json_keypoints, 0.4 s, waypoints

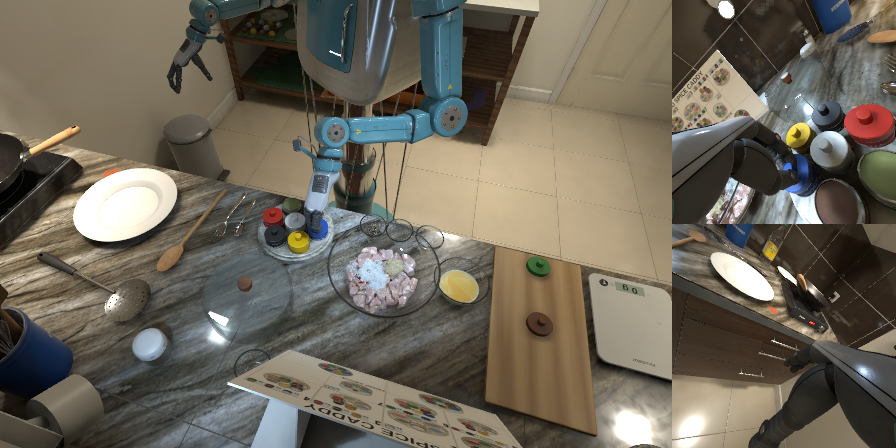R 381 -406 103, 0 0 -100, 100 0 0, 96, tips 15 -12 123, 21 106 124, 4 106 125. L 397 311 68, 1 0 -100, -76 -64 -1, 6, tips 15 -35 125, 24 -55 125, 7 -57 126. Base. Camera 724 812 796, -38 -50 -78, -79 62 -1
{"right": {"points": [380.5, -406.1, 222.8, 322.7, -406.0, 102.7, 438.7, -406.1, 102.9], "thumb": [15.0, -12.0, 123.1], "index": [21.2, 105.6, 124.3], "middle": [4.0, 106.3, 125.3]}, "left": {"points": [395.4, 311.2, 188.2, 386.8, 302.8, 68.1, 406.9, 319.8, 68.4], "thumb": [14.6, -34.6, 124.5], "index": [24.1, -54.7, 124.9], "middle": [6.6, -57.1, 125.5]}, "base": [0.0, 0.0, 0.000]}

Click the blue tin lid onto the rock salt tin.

{"right": {"points": [382.2, -404.9, 222.8, 324.2, -405.0, 102.8, 440.2, -405.0, 102.8]}, "left": {"points": [395.0, 310.9, 193.5, 387.6, 304.7, 73.5, 402.9, 317.6, 73.5], "thumb": [16.0, -52.8, 118.8], "index": [22.2, -47.8, 122.4], "middle": [5.9, -47.5, 121.5]}, "base": [0.1, 0.5, 0.000]}
